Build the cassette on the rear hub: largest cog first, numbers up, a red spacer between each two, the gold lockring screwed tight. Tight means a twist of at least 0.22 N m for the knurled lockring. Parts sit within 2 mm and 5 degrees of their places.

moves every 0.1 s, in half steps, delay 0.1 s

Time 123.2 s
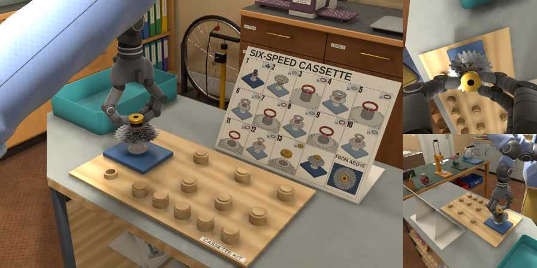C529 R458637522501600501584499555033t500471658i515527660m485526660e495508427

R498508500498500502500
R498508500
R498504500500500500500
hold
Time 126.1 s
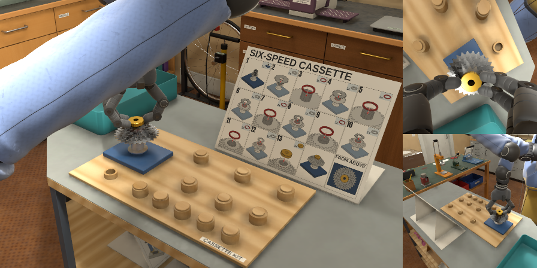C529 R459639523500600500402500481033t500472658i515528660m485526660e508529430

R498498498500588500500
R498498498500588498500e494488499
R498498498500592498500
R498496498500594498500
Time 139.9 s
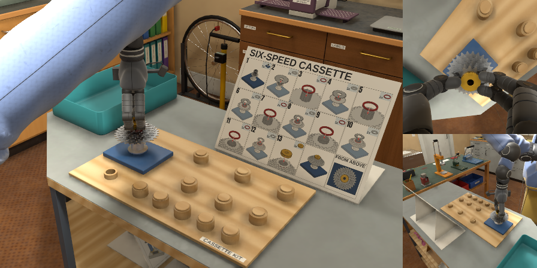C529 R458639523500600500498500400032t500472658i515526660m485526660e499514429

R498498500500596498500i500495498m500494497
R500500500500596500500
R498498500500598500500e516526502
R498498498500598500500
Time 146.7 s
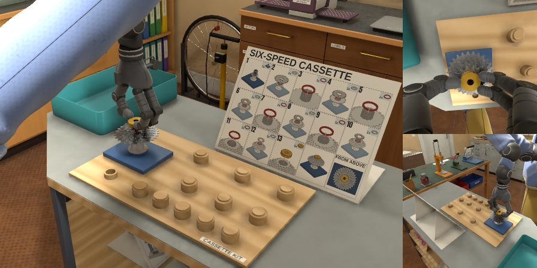C529 R458639523500600500562500422032t500472658i515526660m485526660e496510429

R498498500500596498500e518528502
R498498500500596498500
R500498500500596500500
R498498500500596500500e518526502
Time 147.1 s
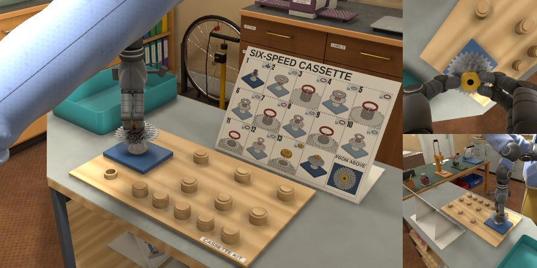C529 R458639523500600500495500400032t500472658i515526660m485526660e499514429

R498498500500596498500
R498498500500598498500e516526502
R498498500500596498500
R498498498500596500500
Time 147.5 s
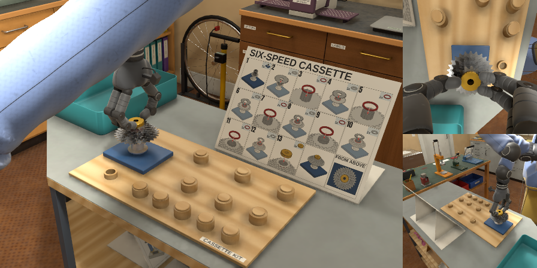C529 R459639523500600500429500429032t500472658i515526660m485526660e502519429

R498498498500598500500e516526502
R498498498500598498500
R498498498500596498500
R498498500500596498500e512522502
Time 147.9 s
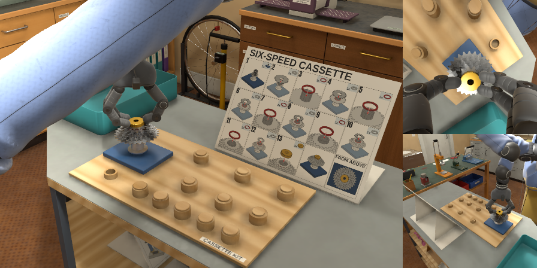C529 R459639523500600500400500494032t500472658i515526660m485526660e505522429

R498498500500596500500
R498498498500598500500
R498498498500596500500e510520503
R498498500500596498500
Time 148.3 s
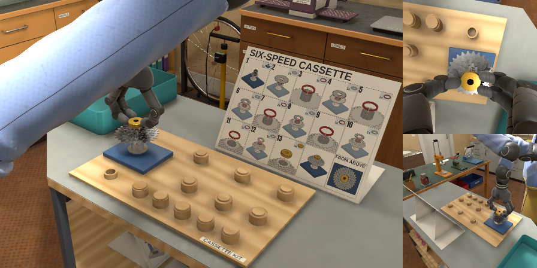C529 R459639523500600500421500562032t500472658i515526660m485526660e506526429

R496498499500594498500e510522503
R496498499500590500500
R498498500500590500500e502504500
R496498497500592500500
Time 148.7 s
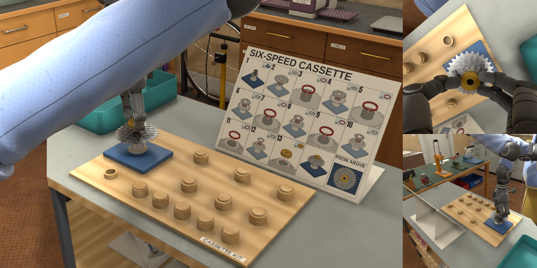C529 R458639523500600500480500598032t500471658i515526660m485525660e508529429

R496498499500590500500t500503499i500496499m500497499
R496498499500566500500t500501500i500499500m500499500e498496502
Rt500499500i500501500m500501500e490480501
R498498498500472500500t500498500i500503500m500503500
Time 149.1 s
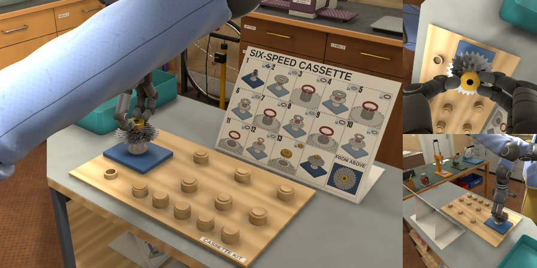C529 R458639523500600500540500592032t500471658i515526660m485525660e508528429

R498498498500426500500t500497500i500504500m500504500
R498496498500406500500t500496501i500504500m500504500
R498496498500402500500t500497500i500503500e494490499
R498498498500404500500t500499500i500503500m500502500
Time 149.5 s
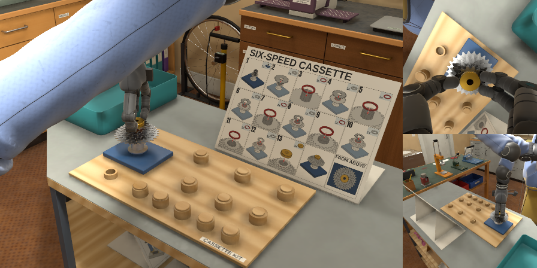C529 R458639523500600500499500600039t500467659i515529660m485529660e505523429

R498496500500404500500
R498496500500404500500i500501500m500501500
R498496498500408500500e496492499
R498496498500412502500
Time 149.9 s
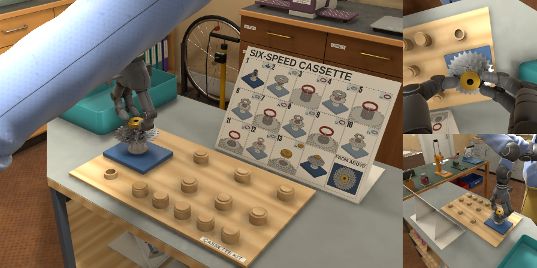C529 R459639523500600500433500574043t500466659i515532660m485531660e502519429

R500498500500412502500e502504502
R498498500500408500500
R498498500500406500500e495496503
R496494499500404500500
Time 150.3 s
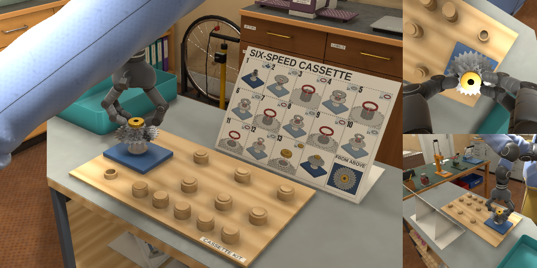C529 R459639523500600500401500516043t500466659i515532660m485531660e502517429

R496496499500404500500
R496496499500404500500e490486503
R498498500500404500500
R498498500500402500500
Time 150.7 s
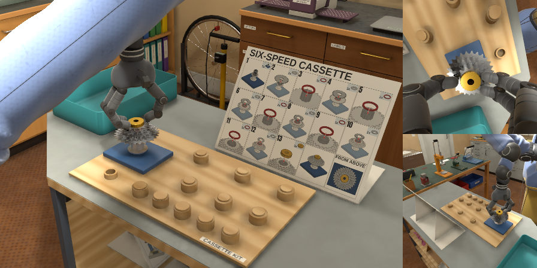C529 R459639523500600500415500447043t500466659i515532660m485531660e499514429

R496496499500402500500
R496496499500404502500e490488501
R496496497500404502500
R498498498500404500500
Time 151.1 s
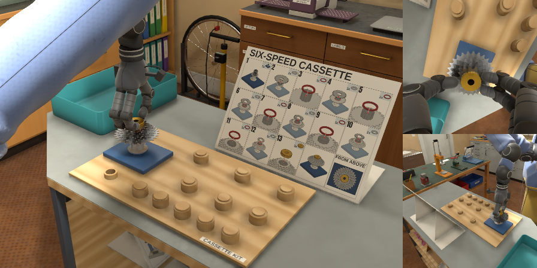C529 R458639524500600500473500404043t500466659i515532660m485531660e495509429

R496496497502404500500
R496496497502404500500e488486500
R496496497500404500500
R498498498500404500500
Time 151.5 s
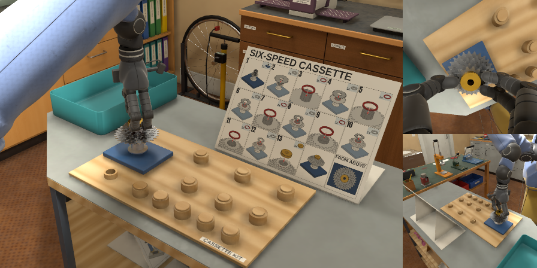C529 R458639524500600500543500410043t500466659i515532660m485531660e491504429

R496496499500402502500
R496496497500402502500e483484504
R498496498500402500500
R498496498500402500500
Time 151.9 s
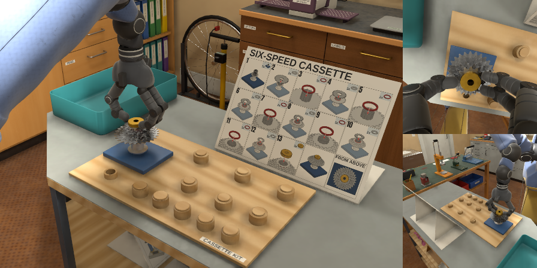C529 R458639523500600500593500462043t500466659i515532660m485531660e486499430

R496496497500402500500e481484505
R496496497500404502500t500503500i500498500m500498500e496496501
R499498496500424502500t500506500i500490500m500495500e512512500
R498498498500452500500i500495500e524524499
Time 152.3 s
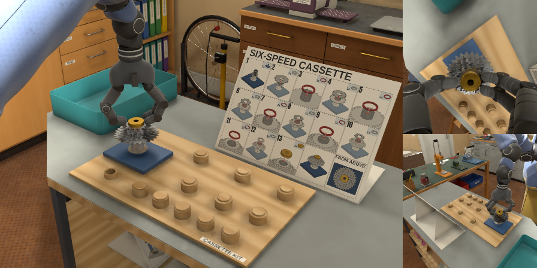C529 R458639523500600500594500534042t500467659i515531660m485531660e482495430

R498498498500476500500t500501500i500495500m500495500
Rt500499500i500499500m500499500
Rt500501499i500498499
Rt500504498i500497498m500499499
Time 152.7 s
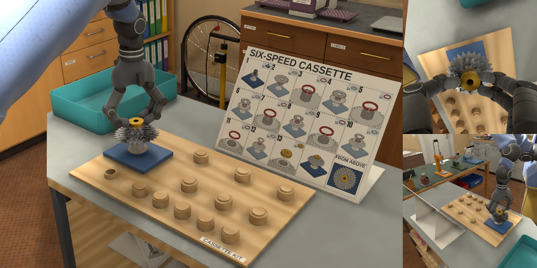C529 R458639523500600500584500555034t500470659i515526661m485526660e484497429

Ri500496498m500497498
hold
R498496498500512500500t500505499i500494499m500496499e512512502
R498496500500550498500
R498498500500582498500i500494498
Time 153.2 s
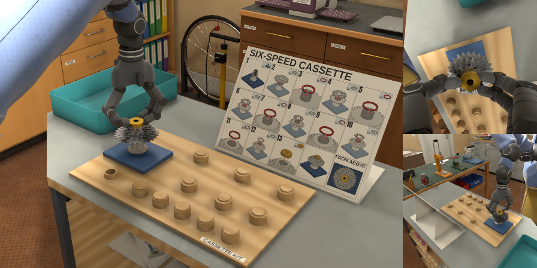C529 R458639523500600500586500552033t500471658i515526660m485526659e485498429

R496498499500594498500e536540501
R496498499500596500500e544548500
R498498500500596500500
R498498500500596498500e524532503
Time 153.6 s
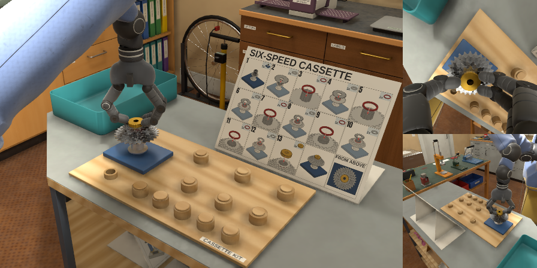C529 R458639523500600500599500489032t500471658i515526661m485526660e491504429

R496498501500598498500
R498498502500600498500
R498498500500598498500e520528505
R498498500500598498500
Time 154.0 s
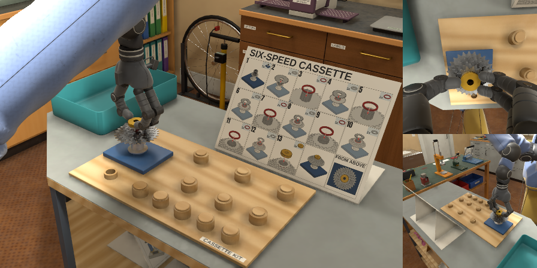C529 R458639523500600500566500425032t500471658i515526661m485526660e495509429

R498498500500598500500
R498498500500598500500e518528502
R498498500500598498500
R498498500500598498500
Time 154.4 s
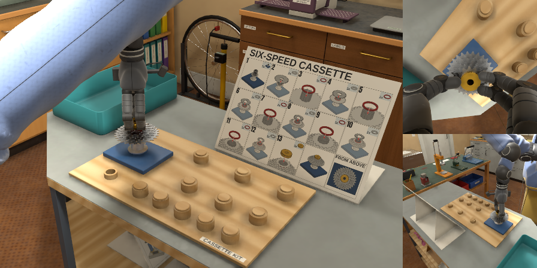C529 R458639523500600500498500400032t500471658i515526661m485526660e499514429

R498498500500598500500e518526502
R498498500500598500500
R498498500500598498500e516526504
R498498500500598498500
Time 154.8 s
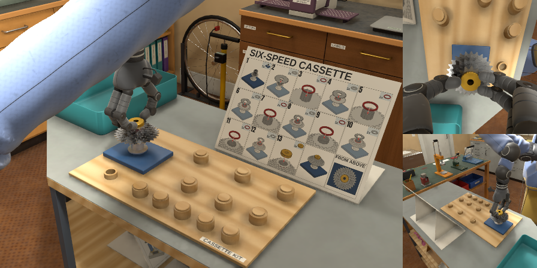C529 R459639523500600500432500427032t500472658i515526661m485526660e502518429

R498498500500598500500
R498498500500598500500e512524502
R498498500500578500500
R498498500500542500500
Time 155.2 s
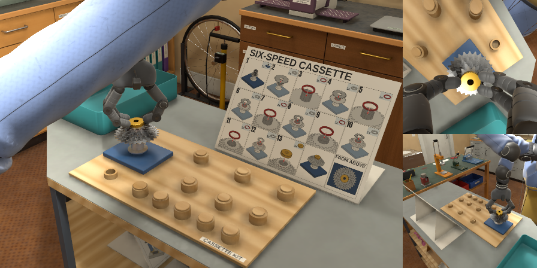C529 R459639523500600500401500483032t500472658i515526661m485526660e505522429

hold
hold
R498498500500526498500e490484503
R498498500500554498500t500507497i500491496m500494498
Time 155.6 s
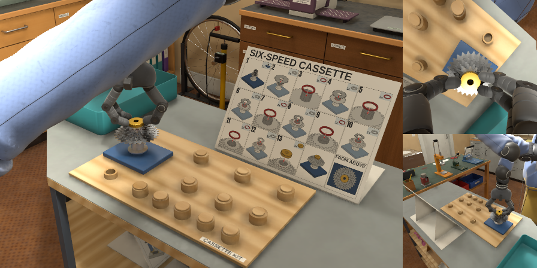C529 R459639523500600500401500511032t500471658i515526661m485526660e505523429

R498498500500564500500t500511495i500487494m500490496
R498498500500560500500t500512494m500490496
R498498500500538500500t500513495i500486494m500489496
hold
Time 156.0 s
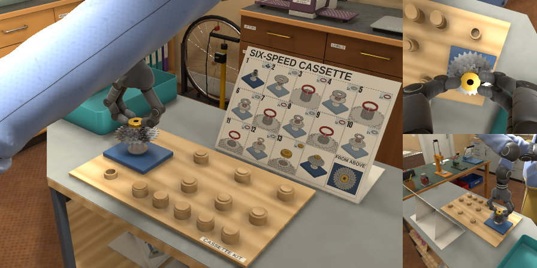C529 R458639523500600500414500551031t500472658i515526661m485526660e504522429

hold
hold
R498498500500526498500
R498498500500554498500
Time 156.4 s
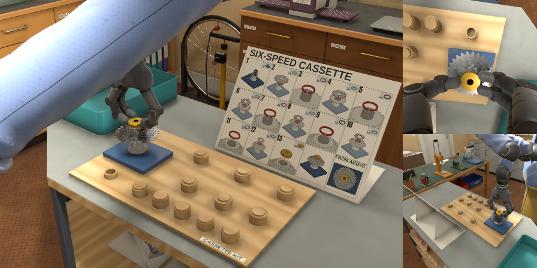C529 R458639523500600500417500556031t500472658i515525661m485525660e504522429

R498498500500564500500e500498500
R498498500500560500500e494488499
R498498500500538500500
R498498498500514500500
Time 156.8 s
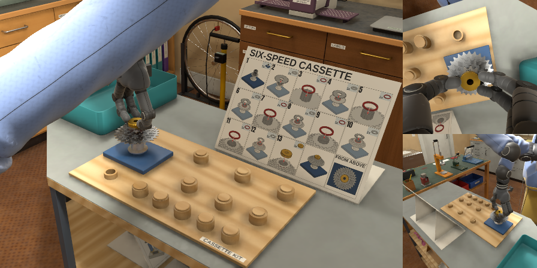C529 R458639523500600500448500585031t500472659i515525661m485525660e504521429

hold
hold
R498498498500526498500
R498498498500554498500
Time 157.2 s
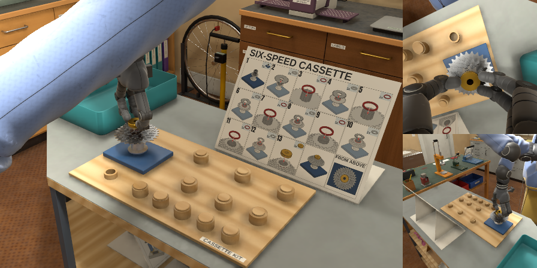C529 R458639523500600500453500588031t500472659i515525661m485525660e503520429

R498498500500566500500
R498498500502562500500
R498498498502538500500
R498498498500514500500
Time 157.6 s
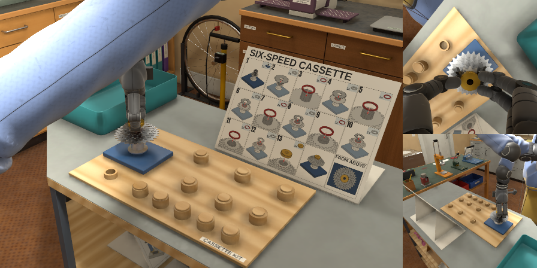C529 R458639523500600500494500600031t500472659i515525661m485525660e504522429

hold
hold
R498498500500526498500
R498498500500554498500
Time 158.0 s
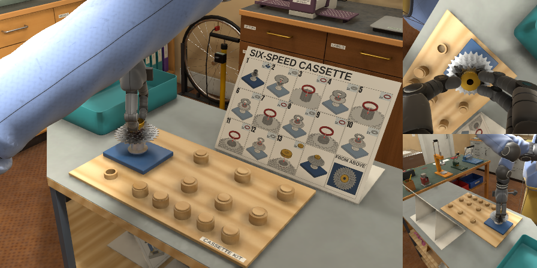C529 R458639523500600500500500600031t500472659i515525661m485525660e505522429

R498498500500566500500e512522502
R498498498500562500500e506510501
R498498498500540500500
hold
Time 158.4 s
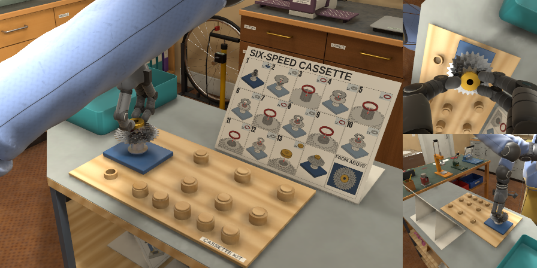C529 R458639523500600500541500591031t500472659i515525661m485525660e505524429

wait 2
Rt500507497i500493497m500495498
Rt500501500i500499500m500499500
Rt500498500i500502500m500502500
Rt500497500i500503500m500503500
Rt500496500i500504500m500504500
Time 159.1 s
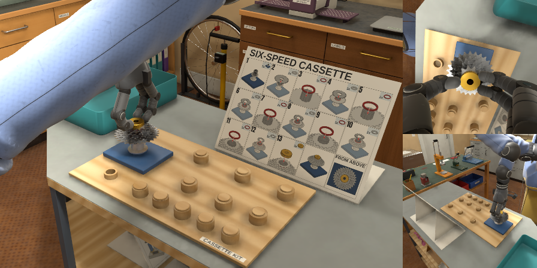C529 R458639523500600500547500588034t500470659i515526661m485527660e505523429

Rt500495501i500506500m500505500
R496498499t500497500i500504499
Rt500500499i500503499
R496498497500478500500t500501499
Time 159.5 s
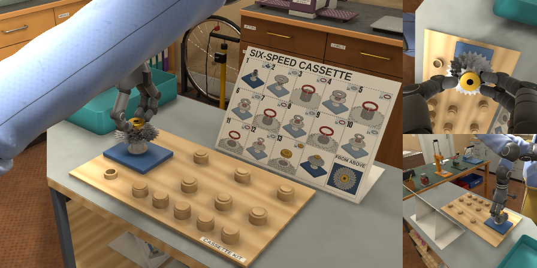C529 R458639523500600500547500588043t500466659i515531661m485531661e505523429

R498496498500438500500t500501500
R498496498500412500500i500499500
R498496500500404500500
R498496500500402500500e492488499
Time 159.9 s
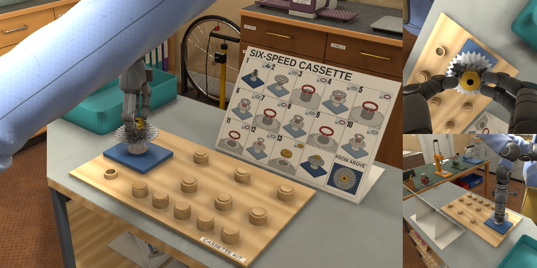C529 R458639523500600500501500600043t500467659i515532660m485532660e504521429

R498496500500400500500
R500498498500402502500
R498496498500402502500
R498496500500402500500e492488501
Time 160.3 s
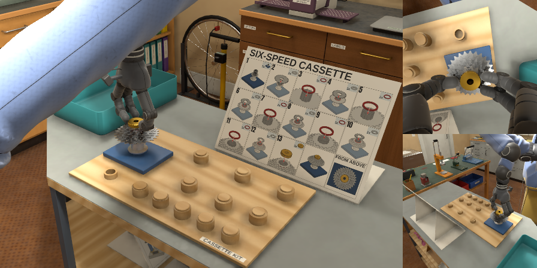C529 R459639523500600500433500574042t500467659i515531660m485532660e501516429

R498496500500402500500
R498498500500402500500
R498496500500402500500
R498496500500424500500t500509500i500492500m500491500
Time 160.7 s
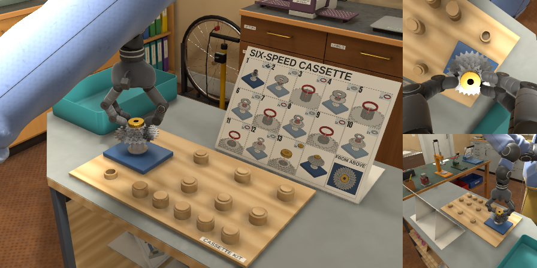C529 R459639523500600500400500510042t500467659i515531660m485532660e498512429

R498496500500464500500t500502499i500499499m500498499
Rt500506498i500496498m500496498
Rt500509496i500493497m500494497
R496498497500500500500t500512495i500490497m500491497
Ri500490497m500492497
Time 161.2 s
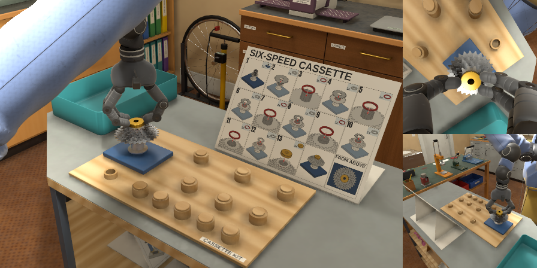C529 R459639523500600500401500484032t500473657i515528659m485527659e496509429

R496498497500514500500t500511495i500489496m500490497
R496498497502540500500t500512495e516520500
R496498497502560500500i500489496
R496498497500566500500
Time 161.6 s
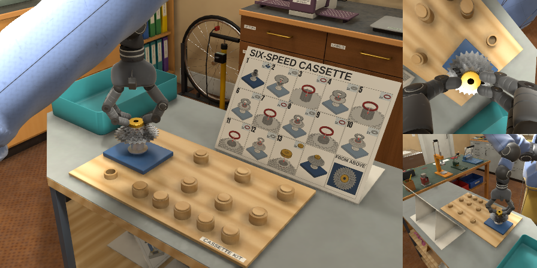C529 R459639523500600500400500503031t500473658i515527660m485526660e497511429

R496498497500552498500
R496498497500526498500
R496500497500508500500
hold
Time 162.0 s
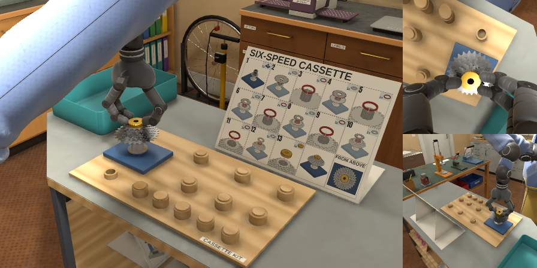C529 R459639523500600500405500531031t500473658i515527660m485526660e498512428

hold
R496500497500530500500
R496500497500556500500e514524504
R496500497500566500500
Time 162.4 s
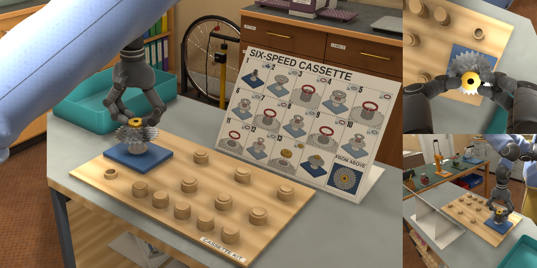C529 R459639523500600500408500539031t500473658i515527660m485526660e499513428

R496500497500562500500
R496500499500540498500
R496498499500516498500
hold
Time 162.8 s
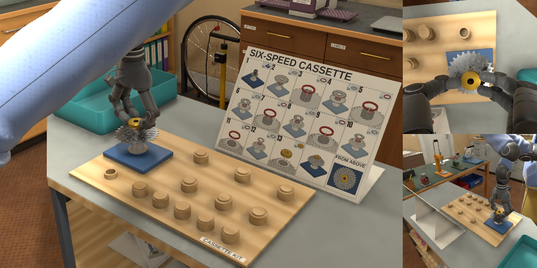C529 R459639523500600500431500572031t500473658i515527660m485526660e500516429

hold
R496500499500520500500
R496500499500538500500
R496498499500544500500
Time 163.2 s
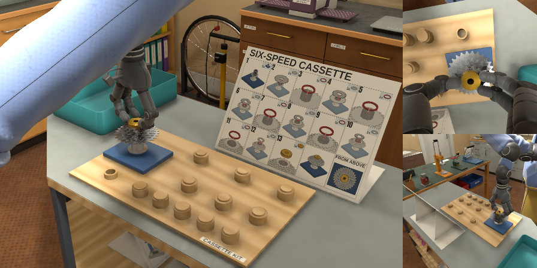C529 R459639523500600500437500578031t500473658i515527660m485526660e500516429

R498500500500542500500e512520502
R498502502502528500500
R500502502
R502502502500506500500
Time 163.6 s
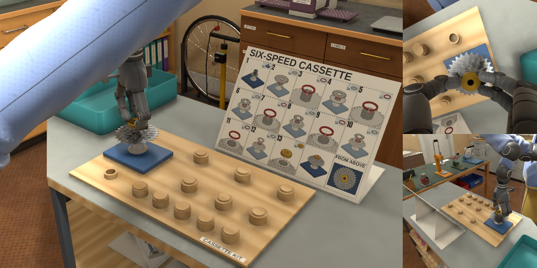C529 R458639523500600500455500590031t500472658i515526660m485527661e502518429

Rm500489494
Rt500509497i500493497m500491496
Rt500503499i500498499m500497499
Rt500499500i500501500m500501500
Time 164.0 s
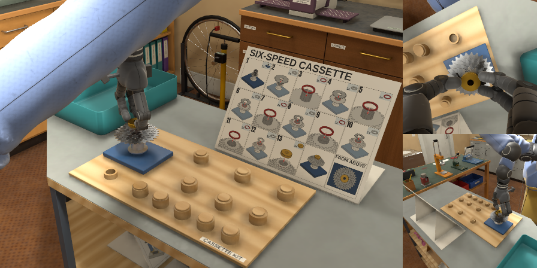C529 R458639523500600499456500590032t500472658i515525660m485527660e501518429

Rt500498500i500503500m500502500
Rt500497500i500504500m500504500
Rt500496501i500505500m500505500
Rt500494501i500506500m500505500
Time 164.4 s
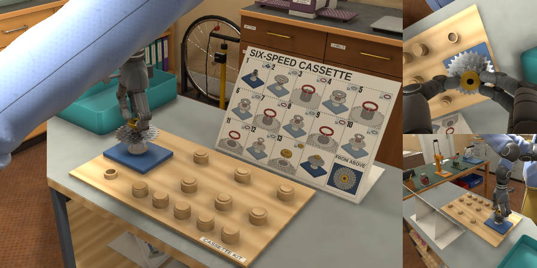C529 R459639523500600500457500590037t500469658i515529660m485530660e502518429

Rt500494501
Rt500498500
hold
R496494499
R496484499
